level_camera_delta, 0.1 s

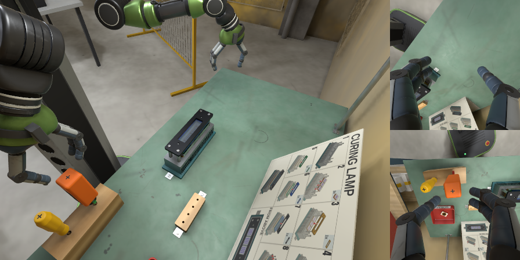R -273 353 222, 1 100 0, 49 -1 87, 53, tips 0 -36 145, 12 35 146, -12 34 146. L 131 415 725, -2 100 -1, 99 2 17, 87, tips 0 53 146, 12 -52 147, -12 -51 146. Base. Camera 622, 0 74 67, 100 -1 0

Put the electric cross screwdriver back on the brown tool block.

done
